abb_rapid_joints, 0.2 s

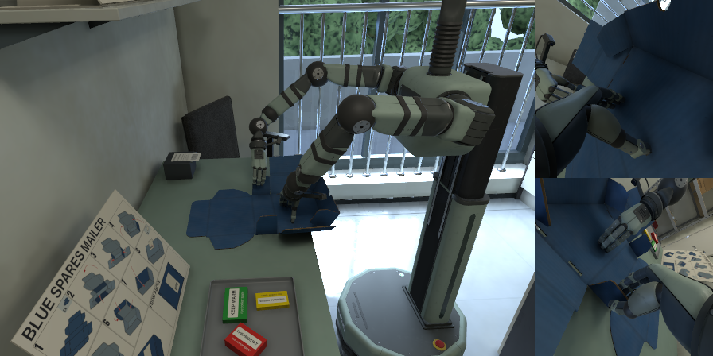R joints 101 10 13 58 -31 -40 -81, 585 -110 60, 9 1 -100, -4 100 0, 17, tips 13 23 104, 18 52 106, 3 53 105, -10 53 102. L joints 104 9 22 89 -15 -11 -89, 489 34 13, 10 -2 -100, -7 100 -2, 81, tips 13 9 102, 18 -84 105, 3 -90 105, -11 -90 102. Torso joints 732. Base. Camera 599 1022 693, -3 -88 -48, -100 5 -2
T_ROB_R: MoveAbsJ [100.7,10.4,12.5,58.3,-31.1,-40.1,-80.7], vmax, fine, tool0;
T_ROB_R: g_MoveTo 16.5;
T_ROB_R: Set_thumb [12.8,23.5,104.5];
T_ROB_R: Set_index [17.5,51.8,105.7];
T_ROB_R: Set_middle [3.4,53.5,105.4];
T_ROB_R: Set_ring [-10.4,52.8,102.5];
T_ROB_L: MoveAbsJ [104.1,9.5,21.5,88.9,-15.4,-11.0,-88.8], vmax, fine, tool0;
T_ROB_L: g_MoveTo 80.6;
T_ROB_L: Set_thumb [12.8,8.9,102.4];
T_ROB_L: Set_index [17.7,-83.6,105.4];
T_ROB_L: Set_middle [3.4,-90.3,105.1];
T_ROB_L: Set_ring [-10.5,-90.0,102.0];
Set_torso [732.1];
Set_base [0.0,0.0,0.0];

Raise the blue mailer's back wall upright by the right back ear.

T_ROB_R: MoveAbsJ [99.9,10.4,12.9,56.9,-31.0,-40.8,-80.6], vmax, fine, tool0;
T_ROB_R: g_MoveTo 8.5;
T_ROB_R: Set_thumb [12.8,27.5,104.5];
T_ROB_R: Set_index [17.5,45.8,105.7];
T_ROB_R: Set_middle [3.4,48.5,105.4];
T_ROB_R: Set_ring [-10.4,46.8,102.5];
T_ROB_L: MoveAbsJ [102.1,8.8,21.1,87.5,-14.7,-10.8,-88.9], vmax, fine, tool0;
T_ROB_L: g_MoveTo 68.0;
T_ROB_L: Set_thumb [14.4,6.7,103.6];
T_ROB_L: Set_index [17.8,-77.7,106.4];
T_ROB_L: Set_middle [3.4,-90.1,105.3];
T_ROB_L: Set_ring [-10.4,-90.1,102.0];
Set_torso [731.0];
Set_base [0.0,-0.1,0.0];
